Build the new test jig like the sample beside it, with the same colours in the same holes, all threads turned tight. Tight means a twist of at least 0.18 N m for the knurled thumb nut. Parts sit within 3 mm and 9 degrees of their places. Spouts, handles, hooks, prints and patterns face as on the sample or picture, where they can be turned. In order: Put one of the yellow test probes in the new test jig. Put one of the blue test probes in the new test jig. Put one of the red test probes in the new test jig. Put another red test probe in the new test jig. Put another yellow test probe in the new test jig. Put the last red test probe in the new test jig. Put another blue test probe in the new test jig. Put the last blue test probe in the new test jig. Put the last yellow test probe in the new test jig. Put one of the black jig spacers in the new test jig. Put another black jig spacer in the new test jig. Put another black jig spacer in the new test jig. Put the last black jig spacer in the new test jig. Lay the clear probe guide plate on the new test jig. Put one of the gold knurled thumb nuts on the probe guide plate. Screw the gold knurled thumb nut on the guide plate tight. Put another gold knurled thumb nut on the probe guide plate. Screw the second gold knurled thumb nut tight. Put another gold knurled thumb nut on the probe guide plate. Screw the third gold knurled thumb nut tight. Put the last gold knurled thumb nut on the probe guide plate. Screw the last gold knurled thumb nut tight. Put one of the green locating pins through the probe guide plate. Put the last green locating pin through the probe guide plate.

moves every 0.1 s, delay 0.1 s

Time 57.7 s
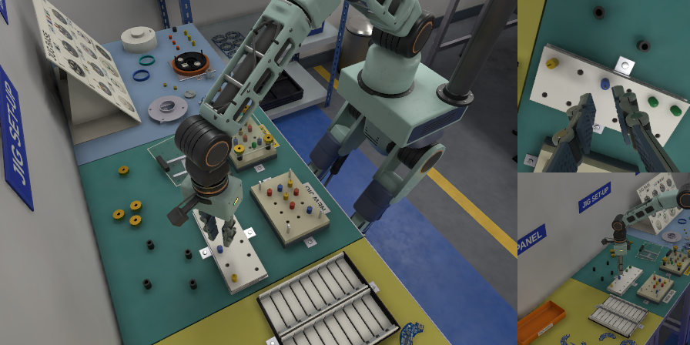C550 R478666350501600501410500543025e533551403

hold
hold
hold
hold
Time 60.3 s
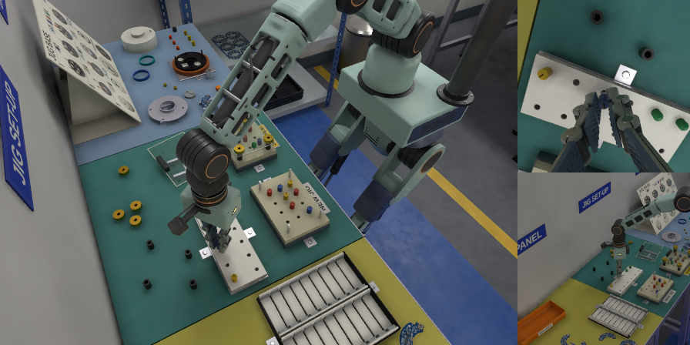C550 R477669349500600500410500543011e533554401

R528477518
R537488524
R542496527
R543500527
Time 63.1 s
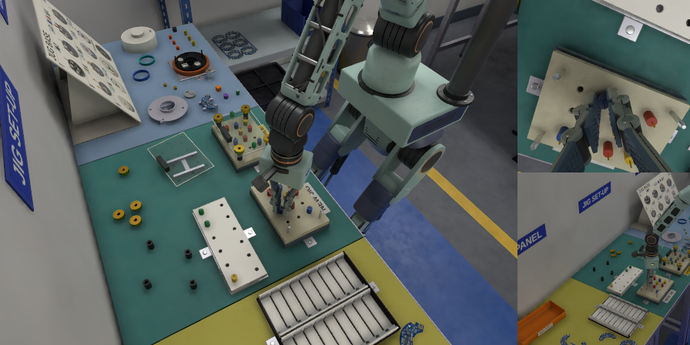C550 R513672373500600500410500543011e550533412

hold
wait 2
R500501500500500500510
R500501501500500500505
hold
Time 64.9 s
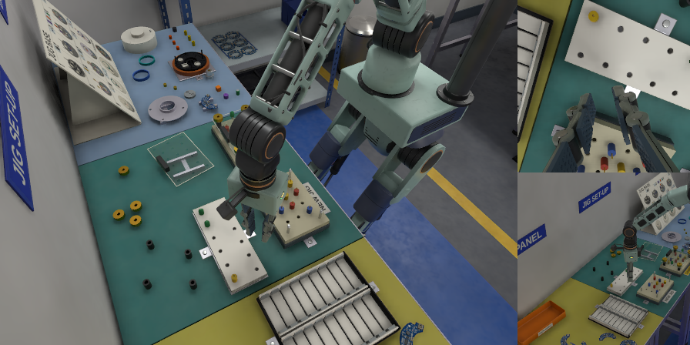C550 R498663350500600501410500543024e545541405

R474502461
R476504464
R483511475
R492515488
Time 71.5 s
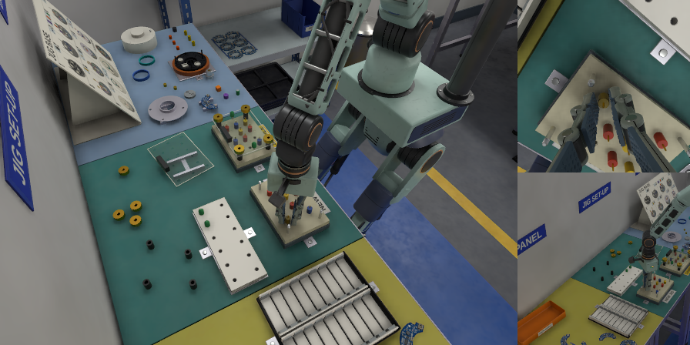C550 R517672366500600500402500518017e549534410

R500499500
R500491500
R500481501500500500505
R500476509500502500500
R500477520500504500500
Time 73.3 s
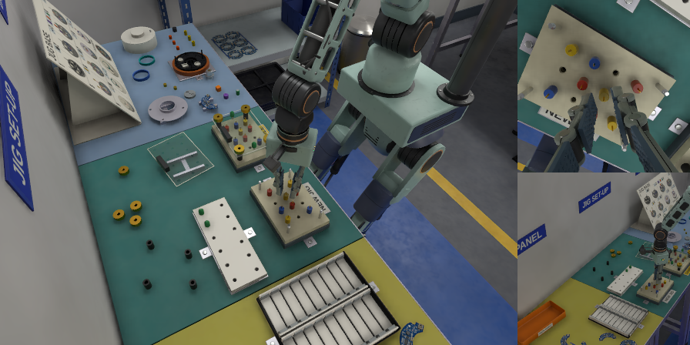C550 R516668383500600500405500531022e553527420

R500510500
R500506500
hold
hold
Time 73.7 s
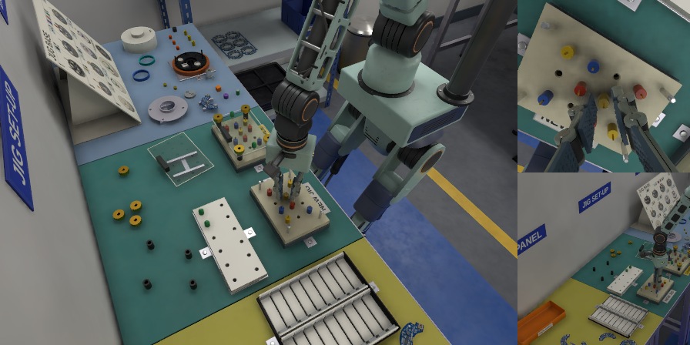C550 R516672383500600500405500531022e551529418

R500499500500500500478
hold
R500500500
hold
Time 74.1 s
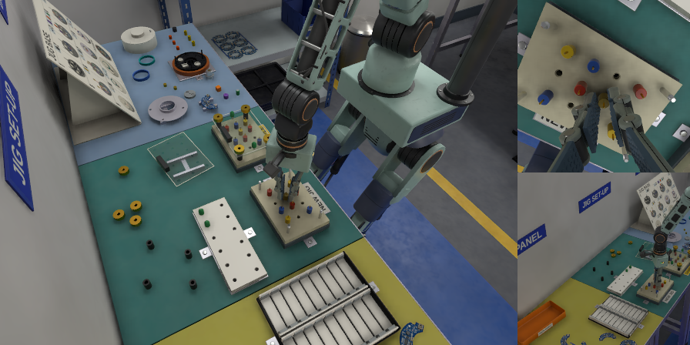C550 R516672383500600500405500531012e551529418

hold
hold
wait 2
R500495500
R500490500
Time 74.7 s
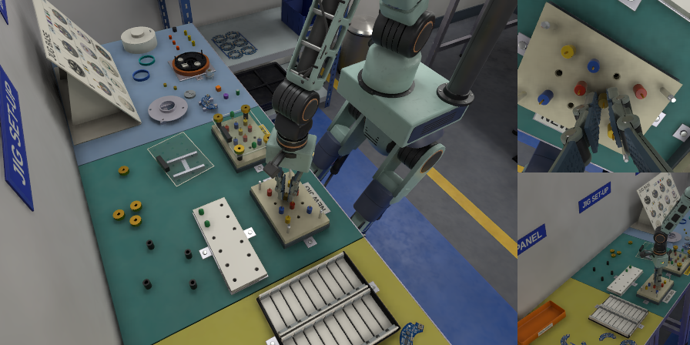C550 R517672383500600500405500531011e551529418

R500488500
R500489500
R500494500
hold
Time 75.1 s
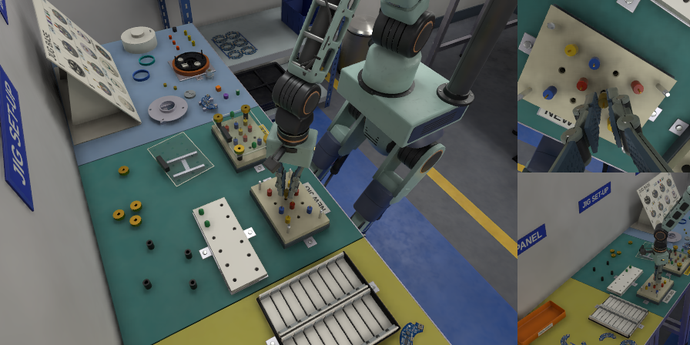C550 R517668383500600500405500531011e553527420

hold
R499505500
R499510500
R500514500
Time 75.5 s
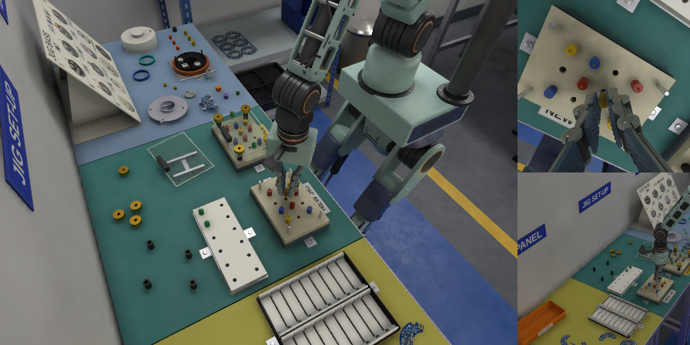C550 R517668383500600500405500531011e553527420

R500514500
R500514500
R500512500
R500513500
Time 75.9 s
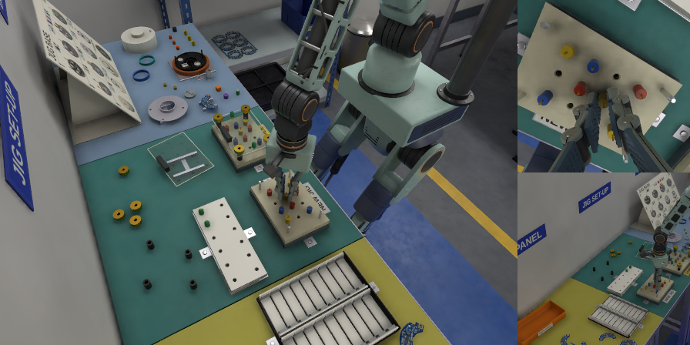C550 R516672383500600500405500531011e550529418

hold
hold
R500508500
R500504500
R500502500
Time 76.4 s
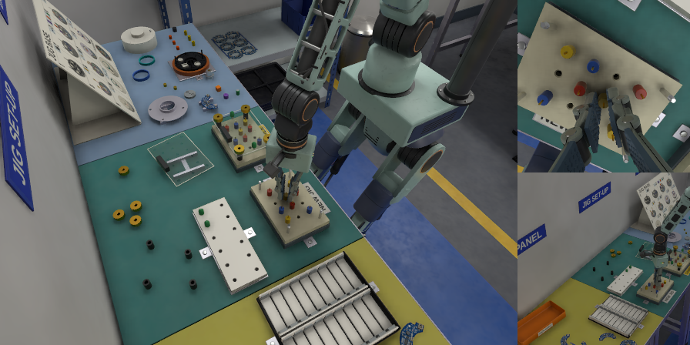C550 R516672383500600500405500531011e550530418

R500500500
hold
hold
hold
R500501500500500500510
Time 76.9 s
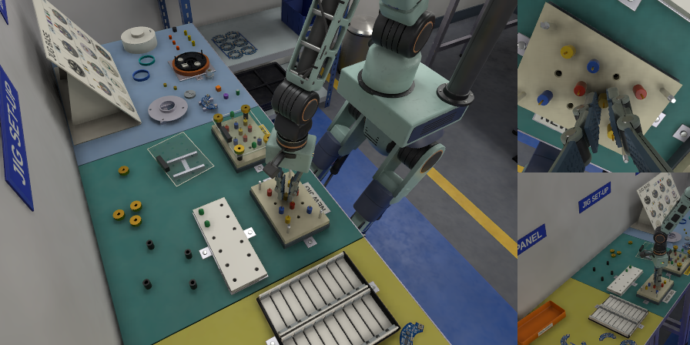C550 R516672383500600500405500531011e551529418

R500501500500500500505
hold
hold
R500499500
R500491500
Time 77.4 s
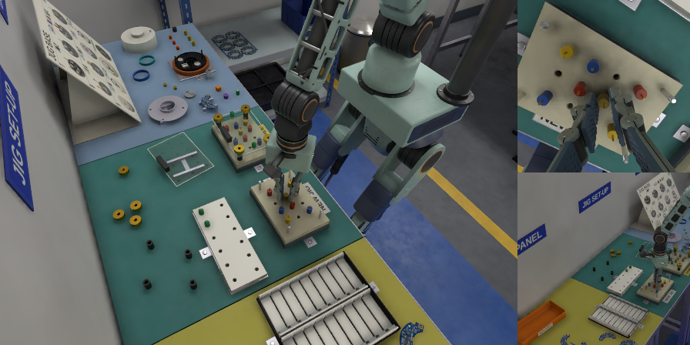C550 R516672383500600500405500531016e550529418

R498482498500501500511
R487478492500504500500
R473480484500507500500
R462489478500510499500
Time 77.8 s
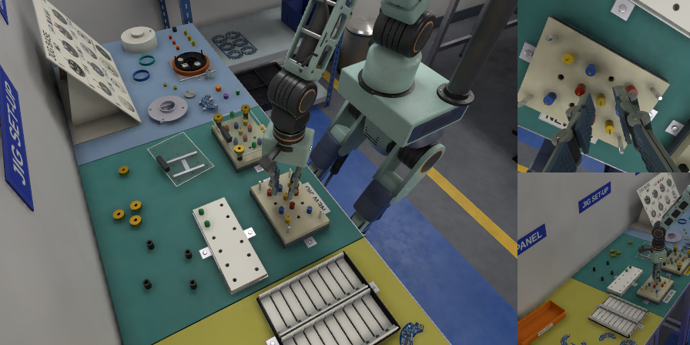C550 R513665380500600500406500534028e553527420

R456497474500512499500
R452501471500512500500
R451501471500512501500
R452501471500513501500
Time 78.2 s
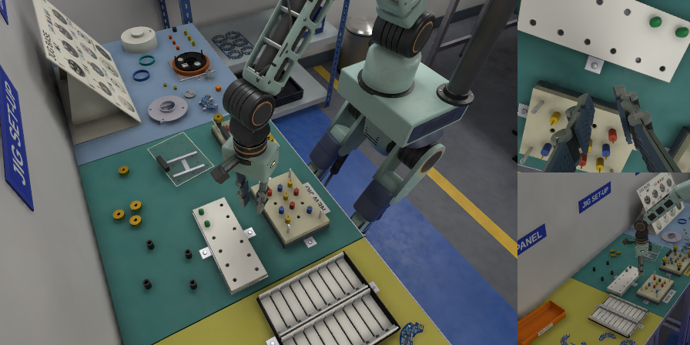C550 R494663369501600501413500550027e544535414

R452501471499513501500
R452501471499513501500
R451501472499513501500
R453507472499512501500
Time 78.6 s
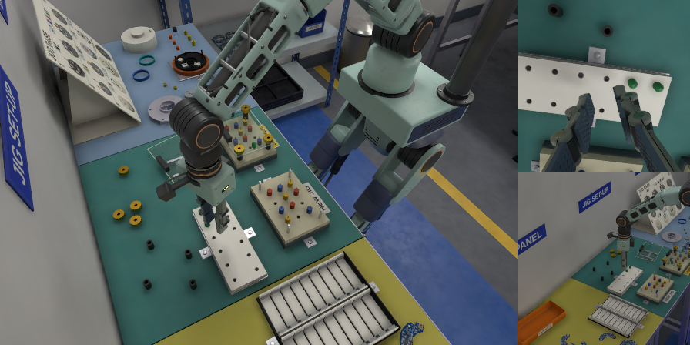C550 R473663356501600501425500566027e534548405

R460513476499510501500
R474520485499507501500
R490523494
R498515499
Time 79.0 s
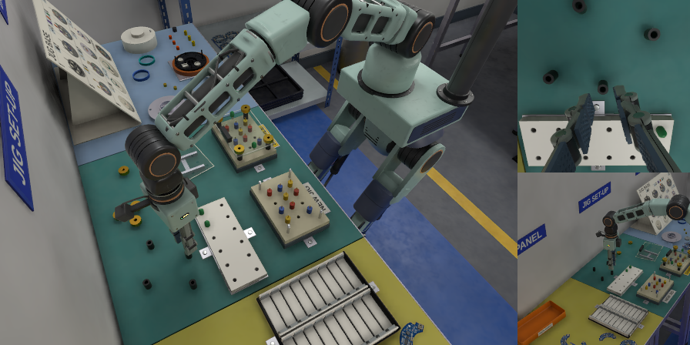C550 R459670348501600501434500575027e524568398

R500505499
hold
hold
hold
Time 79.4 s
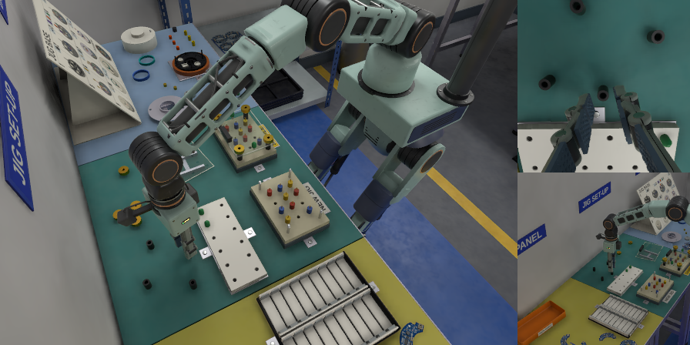C550 R459672348500600500434500575027e523570398

R501507500
R501513500
R501516500
R500513500
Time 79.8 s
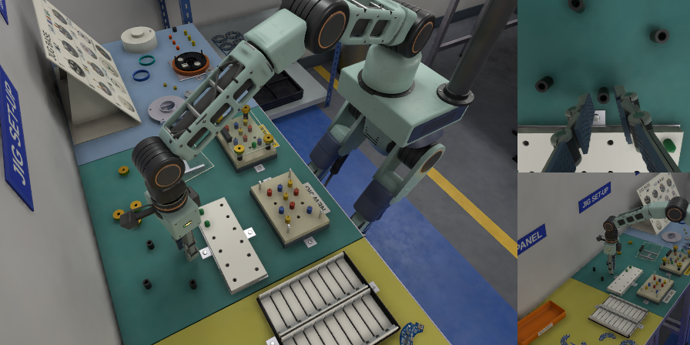C550 R459676348500600500434500575027e523571398

R500508500
hold
hold
R500499500500500500472
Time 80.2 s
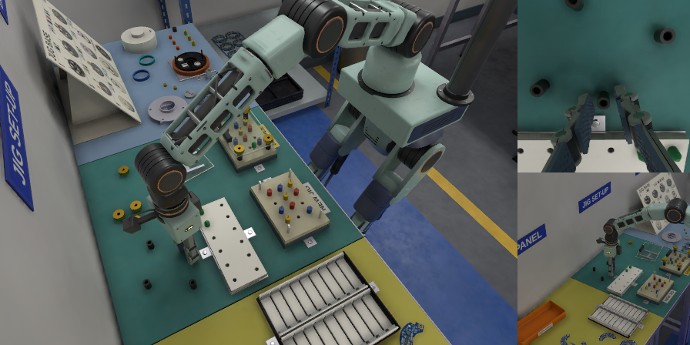C550 R459679348500600500434500575027e522573397

hold
hold
hold
hold
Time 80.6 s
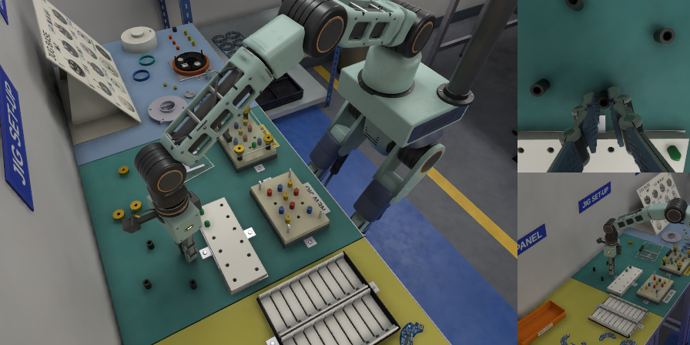C550 R459679348500600500434500575014e523572397

hold
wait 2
R500497500
R500492500
R500479500
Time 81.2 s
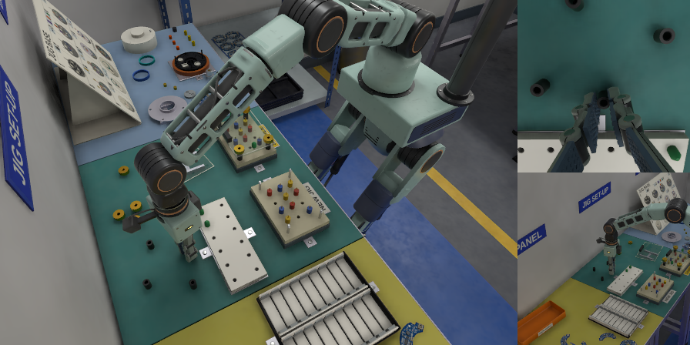C550 R459678348500600500434500575014e523572397

R501467500
R509460501501499500500e514475502
R520462503501498500500e520467503
R536475506500497500500e526460506
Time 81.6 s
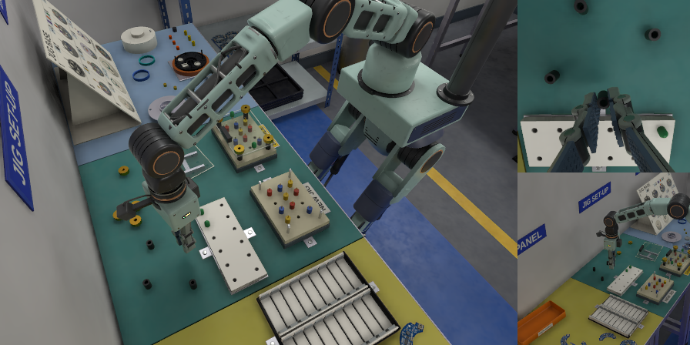C550 R461666348500600500433500575014e526565399

R548490510500497499500
R554498510501497499500
R555499509501496500500
R555500510501496499500
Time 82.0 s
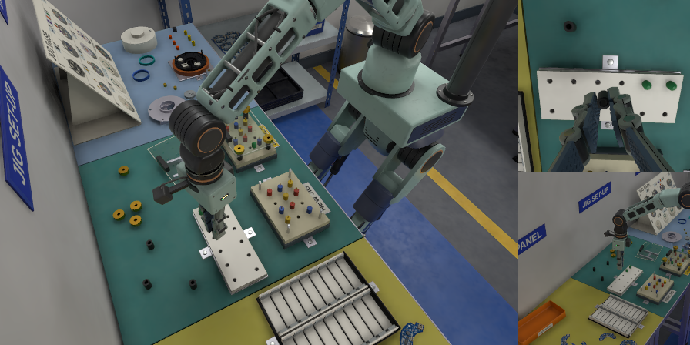C550 R479659352500600499430500572014e538547402

R554499510501497499500
R553499510501497499500
R552499510500496499500
R542499508500497499500
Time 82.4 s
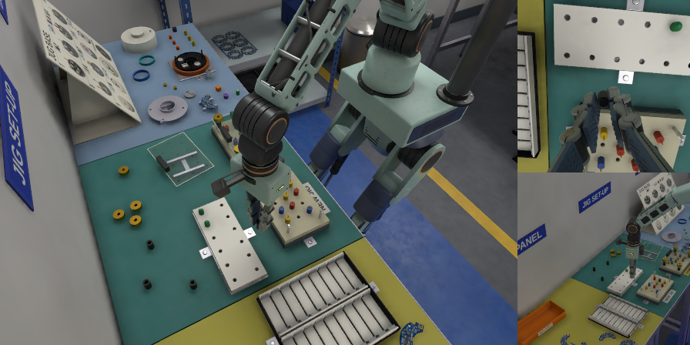C550 R503659356499600500427500568014e551536407

R530499505501498499500
R515500502
R505501501
hold
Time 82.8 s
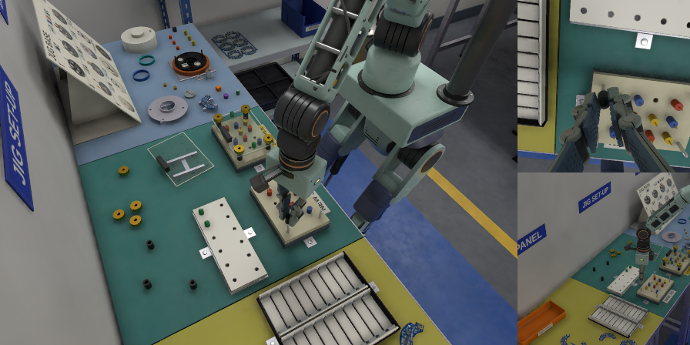C550 R516659359500600500424500565014e558531410

hold
hold
R499507499
R499513499
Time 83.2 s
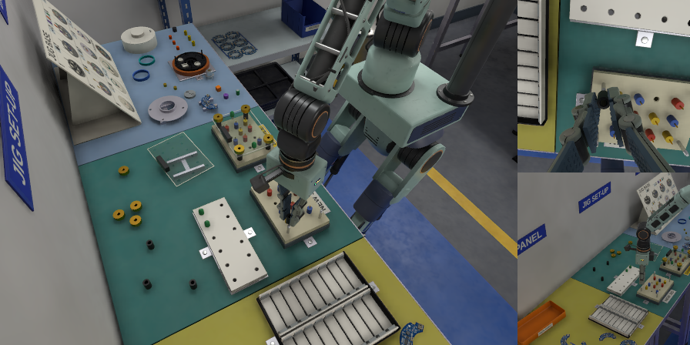C550 R517659359500600500424500565014e558531410

R500514500
R500512500
R500513500
R500516500
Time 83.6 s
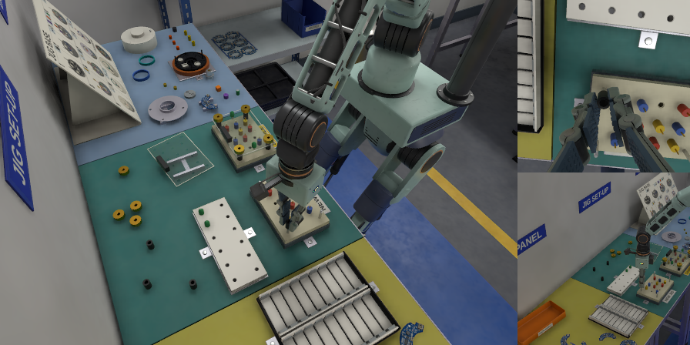C550 R516665359500600500424500565014e556533407

R500515500
R500513500
R500508500
hold
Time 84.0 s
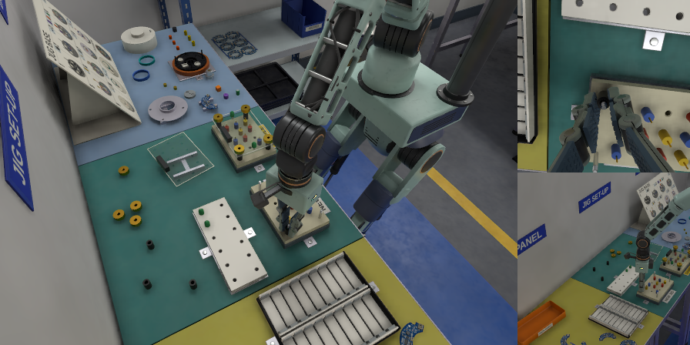C550 R517671359500600500424500565014e554536404

hold
R499502500500500500510
R499502500500500500506
hold
R500501500
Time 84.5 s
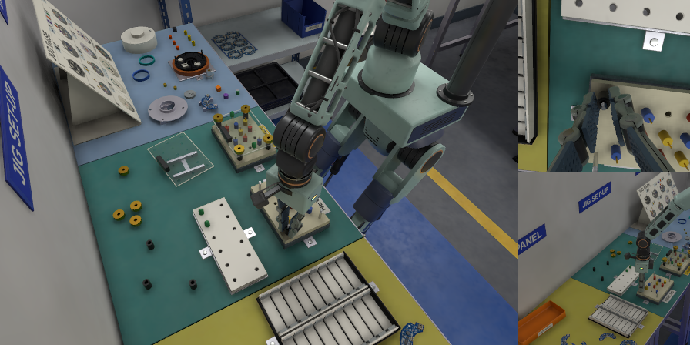C550 R516671359500600500424500565019e553536404

R500493500
R500482500
R493477496500503500508
R480479489500507500500
